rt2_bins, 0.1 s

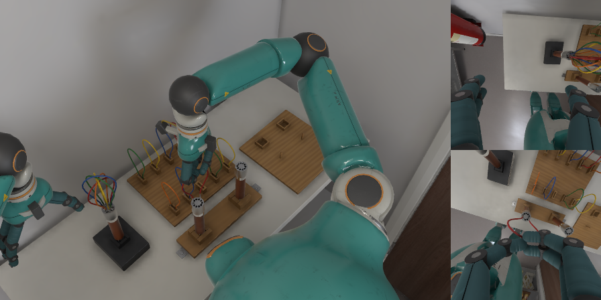R 346 -102 301, -3 1 -100, 36 -93 -2, 0, tips 0 -7 129, 12 4 130, -12 3 130. L 430 209 352, 2 1 -100, 0 -100 -1, 126, tips 0 75 145, 12 -74 147, -12 -74 147. Base. Camera -105 275 1155, 42 -43 -80, -72 -70 0

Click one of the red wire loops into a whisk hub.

0 128 127 126 128 128 128 255 128 128 128 128 128 128 128 128 128 128 128 128 128 128 128 0 128 128 128 128 128 128 128 128 128 128 128 128
